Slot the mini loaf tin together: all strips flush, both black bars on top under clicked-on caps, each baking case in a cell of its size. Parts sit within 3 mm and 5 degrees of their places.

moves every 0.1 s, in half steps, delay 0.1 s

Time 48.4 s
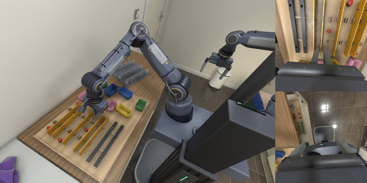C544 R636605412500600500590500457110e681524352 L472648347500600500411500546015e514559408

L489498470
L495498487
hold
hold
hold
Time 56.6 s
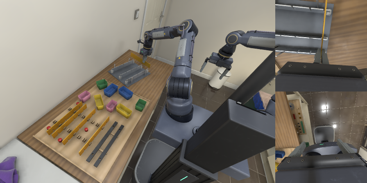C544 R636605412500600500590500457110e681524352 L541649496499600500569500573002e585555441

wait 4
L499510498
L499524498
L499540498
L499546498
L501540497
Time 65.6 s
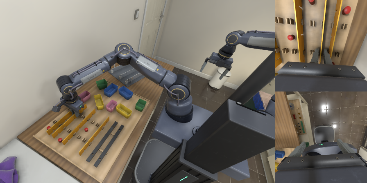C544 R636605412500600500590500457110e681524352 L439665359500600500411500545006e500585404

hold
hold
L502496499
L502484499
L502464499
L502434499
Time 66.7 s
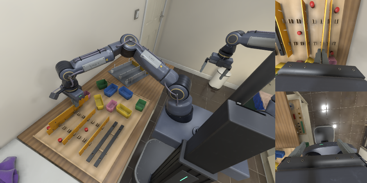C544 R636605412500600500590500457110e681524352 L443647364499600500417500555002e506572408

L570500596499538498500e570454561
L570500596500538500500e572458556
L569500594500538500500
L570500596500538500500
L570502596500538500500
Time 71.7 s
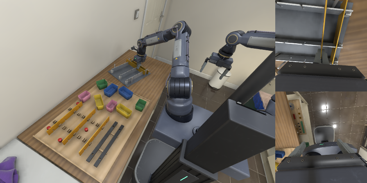C544 R636605412500600500590500457110e681524352 L530662489500600500568500573002e578559445

L501520497
L501512497
L501506497
hold
hold
L501502497500500500514
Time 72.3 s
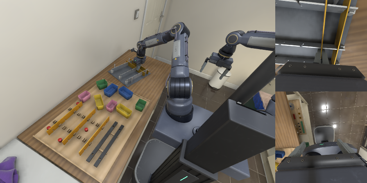C544 R636605412500600500590500457110e681524352 L530666489500600500568500573002e577561446

hold
hold
L501500497
hold
hold
L501490497
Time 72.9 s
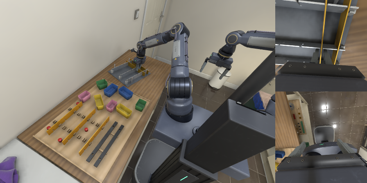C544 R636605412500600500590500457110e681524352 L530666489500600500568500573016e577562446

L501476497
L501452497e510478486
L499424496500502500500e511466477
L488418479500508500500e499454468
L465434451500518500500e482450462
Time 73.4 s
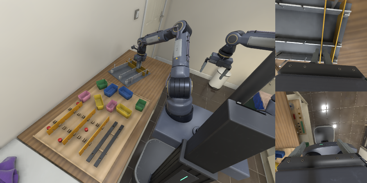C544 R636605412500600500590500457110e681524352 L530657489500600500569500573016e579557443

L446462424500524500500e465454464
L437486412500524500500e458464467
L433496408500524500500e452468469
L433498408500522500500e448474470
L435498411500522500500e450478470
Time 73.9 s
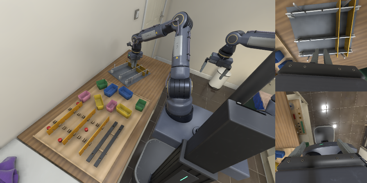C544 R636605412500600500590500457110e681524352 L515648469500600500583500556016e567544432

L433498408500522500500e448482470
L433498406498522501500
L433498408498524501500
L434498409500524500500
L434498409501522502500
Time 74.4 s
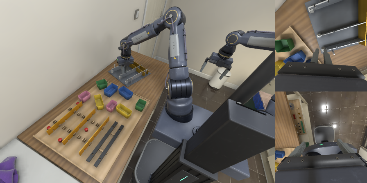C544 R636605412500600500590500457110e681524352 L498649445500600500593500538016e553540423

L434498409501522502500
L433498408500522500500
L433498408500522500500e451514484
L434498409500522500500e453518488
L433498408500524500500
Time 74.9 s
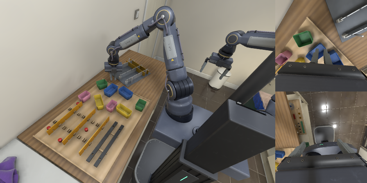C544 R636605412500600500590500457110e681524352 L482649424500600501598500521016e543541418

L434498409500522500500
L433498406499522503500
L433498408501524502500
L433498408500524500500
L434498409500522500500
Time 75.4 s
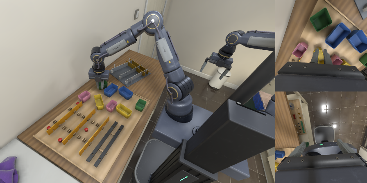C544 R636605412500600500590500457110e681524352 L464648400500600500600500500016e528547412

L434500409501522502500e441542473
L434498409501522502500
L433498408498522501500
L434498409500522500500
L433500408501524502500
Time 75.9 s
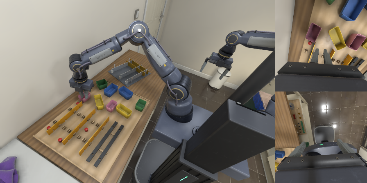C544 R636605412500600500590500457110e681524352 L445648374501600500598499478016e509560401

L433500408501524502500
L437498412501522502500
L441498417500520500500
L451498431501516502500
L465500453501512502500
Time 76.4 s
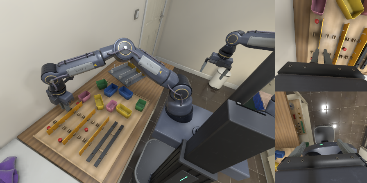C544 R636605412500600500590500457110e681524352 L429648353501600500592499460016e499572385

L481498473
hold
hold
hold
hold
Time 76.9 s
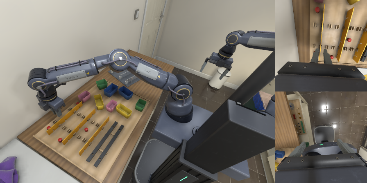C544 R636605412500600500590500457110e681524352 L424649346500600501590500455016e496578376

hold
hold
L501498502
L501498504
hold
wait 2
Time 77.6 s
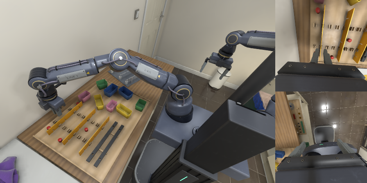C544 R636605412500600500590500457110e681524352 L424649347500600500590500456016e496578377

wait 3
L502508499
L501520497
L501538497
L501550497e491532505
L502558499
L500552500
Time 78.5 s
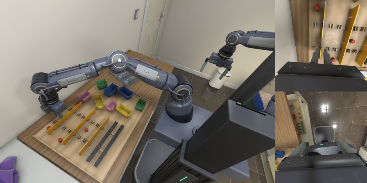C544 R636605412500600500590500457110e681524352 L424656347500600500590500456016e495582377

L502538499
L502524499
hold
L502502499
L502498499
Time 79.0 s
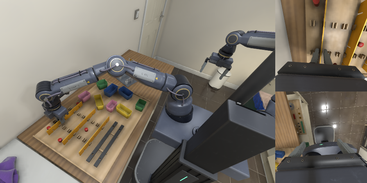C544 R636605412500600500590500457110e681524352 L424666347500600500590500456016e493587377

hold
L502498499500500500484
hold
L502498499
hold
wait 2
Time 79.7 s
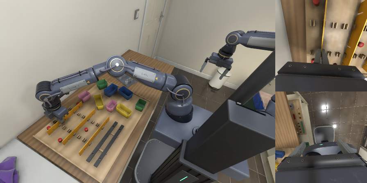C544 R636605412500600500590500457110e681524352 L424666347500600500590500455002e493587377

L502496499
L502484499
L502466499
L502438499
L506416504500498500500
L522416526500488500500
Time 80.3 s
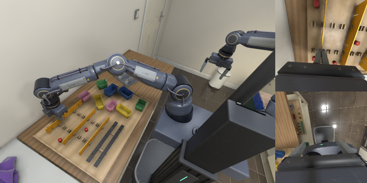C544 R636605412500600500590500457110e681524352 L424659347500600500590500456002e494584377

L540436551500478500500
L555464573500474500500
L564488585499474498500
L568500590499476498500e549448580
L570500589500476500500e553452574
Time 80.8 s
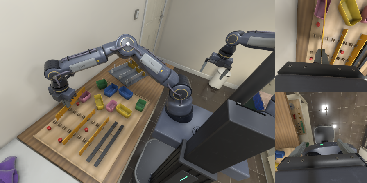C544 R636605412500600500590500457110e681524352 L434646361500600500596500472002e503566392

L570500589500476500500
L569500587501476497500
L567500588501476497500
L567500588500476500500
L568500590500476500500
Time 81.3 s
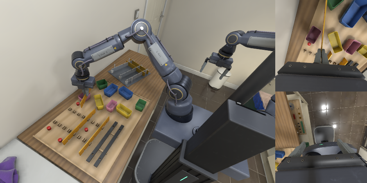C544 R636605412500600500590500457110e681524352 L452646384500600500600500494002e518553407

L567500588500476500500
L567502588502476499500e554474531
L566502586502476499500
L568500590502476499500
L566500586500476500500
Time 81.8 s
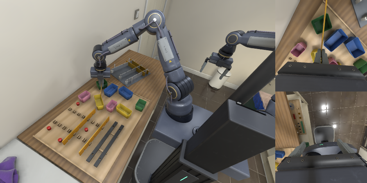C544 R636605412500600500590500457110e681524352 L469647408500600500599500516002e534544415

L566500586499476498500
L567500588499476498500
L566500586502476499500e550496526
L567500588502476499500
L567500588502476499500
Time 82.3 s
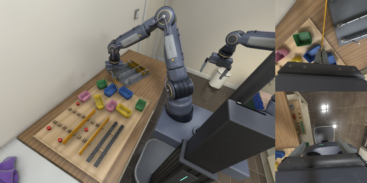C544 R636605412500600500590500457110e681524352 L486648432500600500593500537002e547541421

L566500586500476500500
L567500588500476500500
L566500586500476500500
L567500588502474499500e554520535
L566500584502476499500
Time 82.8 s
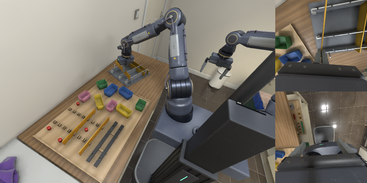C544 R636605412500600500590500457110e681524352 L504648456500600500582500557002e560542429

L565500582502478499500
L558500574500480500500
L541500553500484500500
L527498533502490499500
L512498515
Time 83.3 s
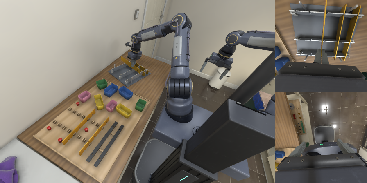C544 R636605412500600500590500457110e681524352 L519649476500600499570500571002e572548436

hold
L501498497501500502500
hold
hold
hold
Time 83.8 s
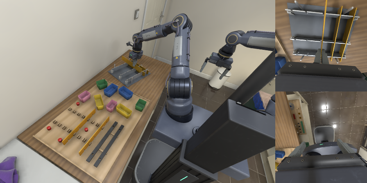C544 R636605412500600500590500457110e681524352 L520649478500600500569500573002e573549437

hold
L499496496
hold
hold
L500498496
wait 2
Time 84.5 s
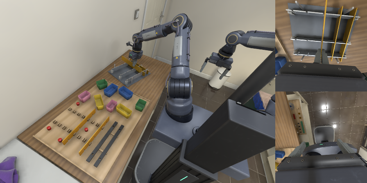C544 R636605412500600500590500457110e681524352 L520649478500600500569500573002e572549437

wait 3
L501510497500498500500
L501524497
L501540497
L501546497e498528524
L501538497
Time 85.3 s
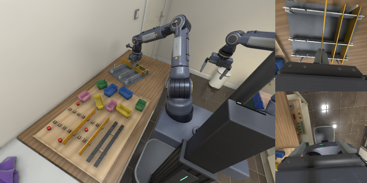C544 R636605412500600500590500457110e681524352 L520654478500600500568500573002e572551439

L501528497
L501518497
L501514497
L499516498
L501518497
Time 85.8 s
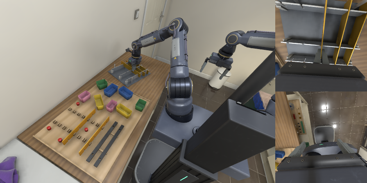C544 R636605412500600500590500457110e681524352 L520662478500600500568500573002e571556443

L501518497
L501514497
L501506497
hold
hold
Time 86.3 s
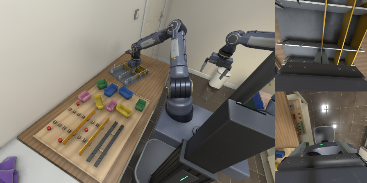C544 R636605412500600500590500457110e681524352 L520666478500600500568500573002e570558444

L501502497500500500514
hold
hold
hold
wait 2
L501488497
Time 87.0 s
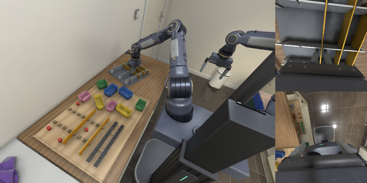C544 R636605412500600500590500457110e681524352 L520667478500600500568500573016e570558444

L499474498
L499450498500502500500
L499420496500504500500
L491416476500512500500
L471436438500520500500e487448454
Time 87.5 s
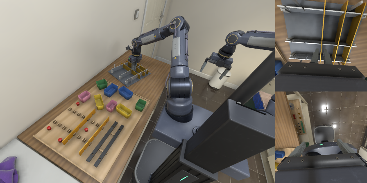C544 R636605412500600500590500457110e681524352 L519653477500600500571500570016e571550438

L455466408500526500500e472454453
L451486399500526500500e462462455
L448494396500526500500e454468457
L447498394500526500500
L447498394500526500500
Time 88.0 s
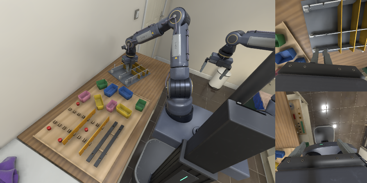C544 R636605412500600500590500457110e681524352 L508648454500600501584500554016e563541428

L449498397498526501500
L448498396498526501500
L449498397500526500500
L447498394500526500500e458496469
L451498397500526500500e463502475
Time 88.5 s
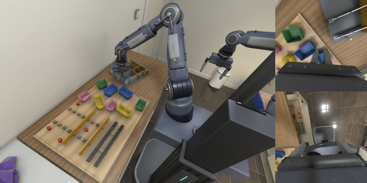C544 R636605412500600500590500457110e681524352 L494648427500600501595500532016e550536416

L449498393500526500500
L448498396500526500500
L446498396499526503500
L448500396499526503500
L448498396500526500500
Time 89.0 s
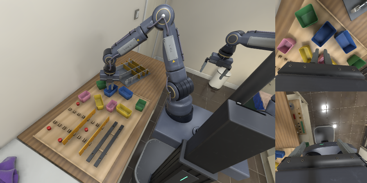C544 R636605412500600500590500457110e681524352 L479648397500600500600500507016e537538408

L448498396500526500500
L447498394500526500500
L447498394500526500500e440538482
L447498394501526502500
L449500397499526503500
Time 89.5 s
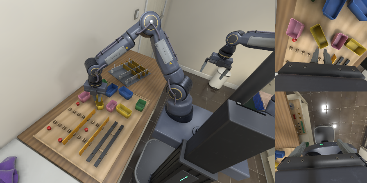C544 R636605412500600500590500457110e681524352 L465648370500600501599500484016e521547403

L450498395498526501500
L450498395500526500500
L449498399501524502500
L450500401501524502500
L460500417500520500500
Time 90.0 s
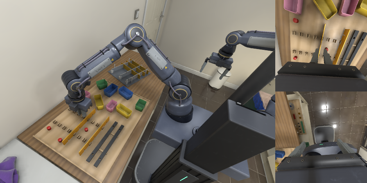C544 R636605412500600500590500457110e681524352 L453648346500600500593500464016e509556392

L475498443500514500500e472534466
L486498469
L496498489499502503500
hold
hold
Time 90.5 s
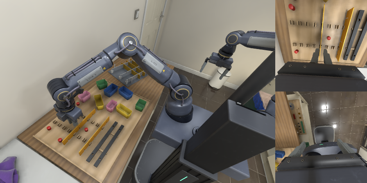C544 R636605412500600500590500457110e681524352 L447648335500600500590500455016e503563383

hold
hold
hold
L503498501
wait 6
L502508499
L500520500
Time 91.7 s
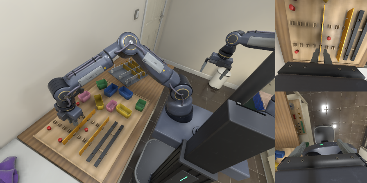C544 R636605412500600500590500457110e681524352 L448648335500600500590500456016e503563384

L499540498
L499554496
L499560498
L500552500
L502538499
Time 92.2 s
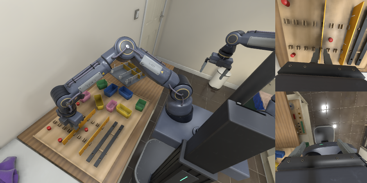C544 R636605412500600500590500457110e681524352 L447661335500600500590500456016e499570382

L502524499
L502512499
hold
hold
hold
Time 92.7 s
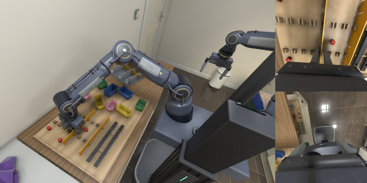C544 R636605412500600500590500457110e681524352 L447666335500600500590500456016e499571382

L502498499500500500484
hold
hold
hold
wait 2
L502490499
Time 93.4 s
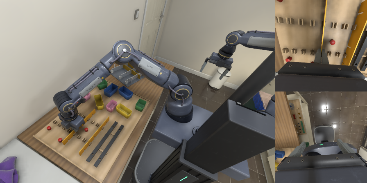C544 R636605412500600500590500457110e681524352 L447666335500600500590500456002e499571382

L502476499
L502450499
L502420499
L511410517500492500500
L525426548500478500500e536450544
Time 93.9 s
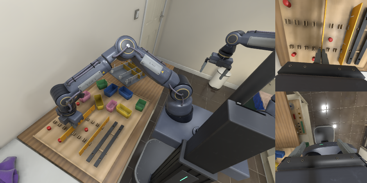C544 R636605412500600500590500457110e681524352 L447653335500600500590500456002e501566383

L538458580500470500500
L547482598502470499500
L553498602501472497500
L554502604499472498500
L551500603500472500500
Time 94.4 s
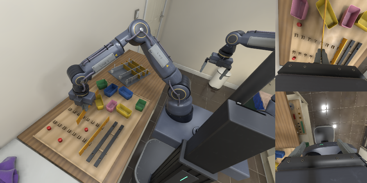C544 R636605412500600500590500457110e681524352 L458646358500600500598500480002e513553396

L551500603500472500500e557466545
L552500604502472499500e556470541
L552502604502472499500
L551502601500472500500
L551502603500472500500
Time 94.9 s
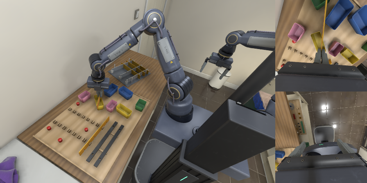C544 R636605412500600500590500457110e681524352 L471647385500600500600500506002e529543407

L551500603502472499500
L551500601502472499500
L551500601501472497500
L549500603500472500500e544498533
L552502604500472500500
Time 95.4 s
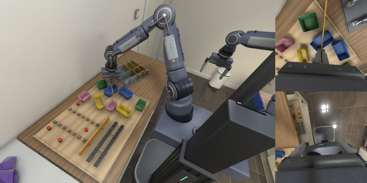C544 R636605412500600500590500457110e681524352 L484648413500600500595500531002e541538412

L551502603502472499500
L551500603502472499500
L551500603502472499500
L551500603500472500500e548520548
L550502599500472500500e549526550
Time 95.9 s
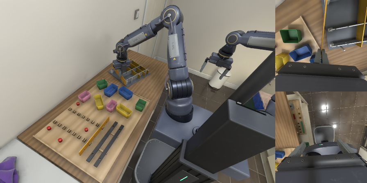C544 R636605412500600500590500457110e681524352 L498648443500600500583500556002e556540425

L552502598502472499500e547528546
L548500593502474499500e543528540
L539498575502478499500
L529500553500486500500
L515498529500492500500
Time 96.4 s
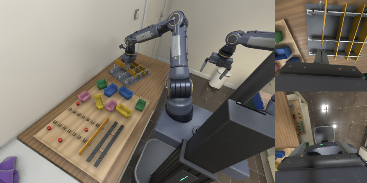C544 R636605412500600500590500457110e681524352 L508649464500600500570500571002e565546433

L506498511
hold
hold
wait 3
L500496496
hold
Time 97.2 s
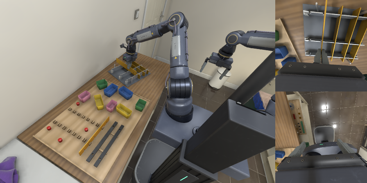C544 R636605412500600500590500457110e681524352 L509649467500600500569500573002e566547435

hold
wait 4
L499510496
L499526496
L501542497
L501546497
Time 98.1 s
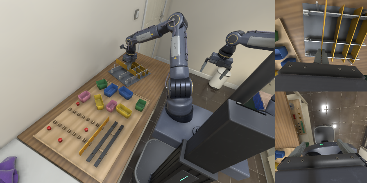C544 R636605412500600500590500457110e681524352 L509652467500600499569500573002e565549436

L501538497
L501528497
L501516497
L501514497
L501516497
